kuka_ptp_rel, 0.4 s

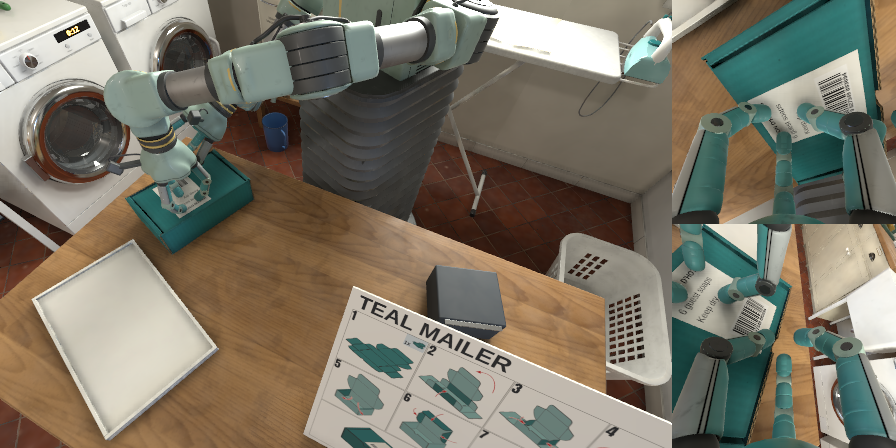R joints 35 11 -43 120 128 122 -97, 573 -88 923, 84 -6 -54, 2 -99 13, 25, tips 0 -20 146, 18 10 147, -18 10 147. L joints 100 1 -120 57 -89 85 -57, 603 13 906, 1 0 -100, 15 -99 0, 31, tips 0 24 147, 20 -13 146, -20 -12 146. Torso joints 341. Base. Camera 693 550 1466, -42 -41 -81, -74 67 5

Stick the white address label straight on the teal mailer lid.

R: PTP_REL {A1 2.05, A2 1.06, A3 -2.70, A4 -0.54, A5 -3.54, A6 5.67, A7 -5.31}
L: GRIP(43.8)
L: SET_index({index_x 2.0, index_y 0.6, index_z 1.0})
L: SET_middle({middle_x -0.9, middle_y -0.9, middle_z 0.1})
